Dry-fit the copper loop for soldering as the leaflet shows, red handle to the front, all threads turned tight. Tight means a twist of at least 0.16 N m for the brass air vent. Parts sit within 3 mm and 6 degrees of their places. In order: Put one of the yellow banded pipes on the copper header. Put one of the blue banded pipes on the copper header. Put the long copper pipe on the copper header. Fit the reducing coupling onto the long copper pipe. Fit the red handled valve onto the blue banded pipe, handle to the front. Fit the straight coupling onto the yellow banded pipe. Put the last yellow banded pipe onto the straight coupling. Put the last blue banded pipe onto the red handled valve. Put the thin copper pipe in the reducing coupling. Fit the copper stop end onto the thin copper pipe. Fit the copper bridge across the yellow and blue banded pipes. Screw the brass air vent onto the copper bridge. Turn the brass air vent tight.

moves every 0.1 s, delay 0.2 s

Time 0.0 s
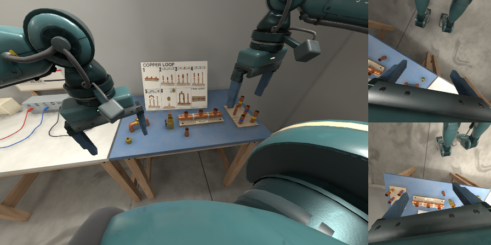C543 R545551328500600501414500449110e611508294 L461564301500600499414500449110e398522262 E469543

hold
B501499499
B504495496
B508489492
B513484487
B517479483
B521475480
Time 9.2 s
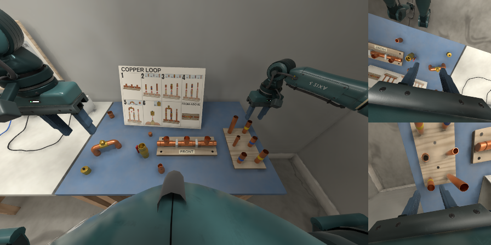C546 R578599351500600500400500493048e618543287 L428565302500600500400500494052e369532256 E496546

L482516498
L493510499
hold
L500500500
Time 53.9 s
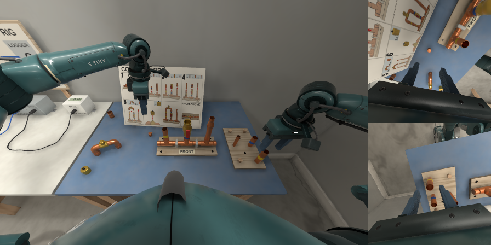C546 R577598311500600500400500494048e632543259 L455585350486599498508499400051e406532300 E496546

L449509521501531505500
L449509521502530505500
L450509522502529505500
L450509522503529504500
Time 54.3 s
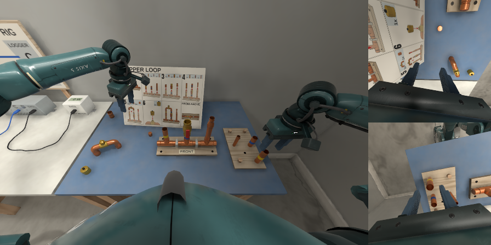C546 R577598311500600500400500494048e632543259 L433589359480598507465499406051e397534295 E496546

L450509523503529504500
L451509523503528503500
L452509524503526503500
L455509528504524502500
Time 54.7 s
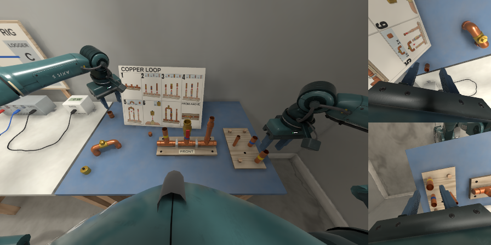C546 R577598311500600500400500494048e632543259 L412593369480596518430499428051e391536290 E496546

L461512531504523502500
L478524527503520502500
L493535521503517502500
L501535512502511501500
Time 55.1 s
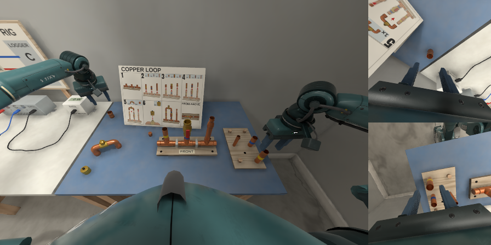C546 R577598311500600500400500494048e632543259 L395597380486595528410500456051e392541291 E496546

L502527505501505500500
L502516501
L501508500
hold
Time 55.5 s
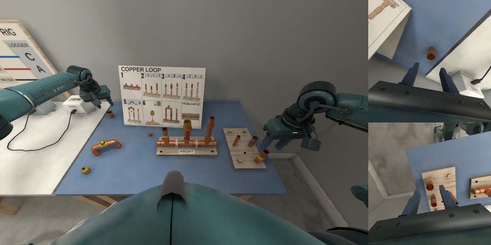C546 R577598311500600500400500494048e632543259 L394610384489594532405499468051e394547293 E496546

L501501500
hold
hold
L500508499500500500495
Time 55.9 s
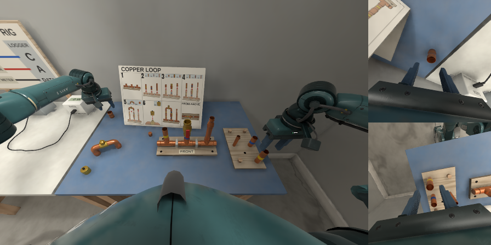C546 R577598311500600500400500494048e632543259 L394612384489594532405499468051e394547293 E496546

L499517498500500500492
L499526499
L500528500500500500492
L501525500
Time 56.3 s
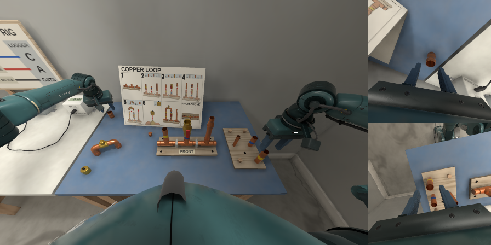C546 R577598311500600500400500494048e632543259 L394619384489594532405499468039e395550293 E496546

L500517500
L499508500
hold
L500500500
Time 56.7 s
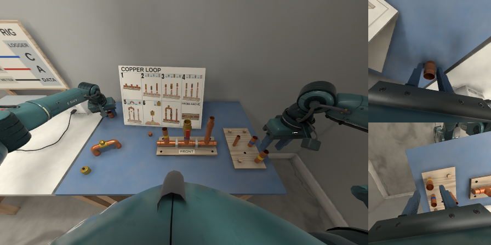C546 R577598311500600500400500494048e632543259 L394625384489594532405499468035e397553294 E496546

L501500500500500500464
hold
hold
hold
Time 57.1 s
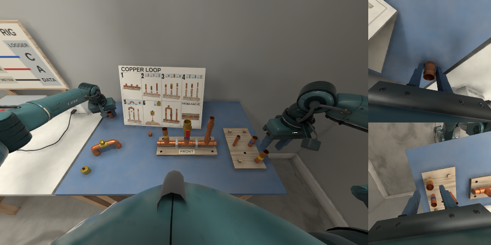C546 R577598311500600500400500494048e632543259 L394625384489594532405499468027e397553294 E496546

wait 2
L500491499
L501481496
L504472485e478480485
L508469472
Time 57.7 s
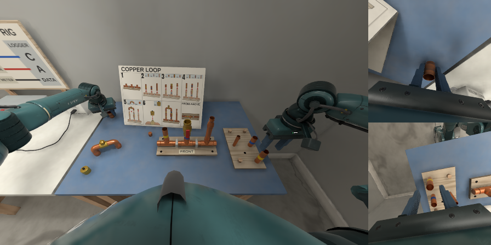C546 R577598311500600500400500494048e632543259 L394622383489594532405499468026e395552293 E496546

L514471462500500500500
L520476458
L528480460
L535480465
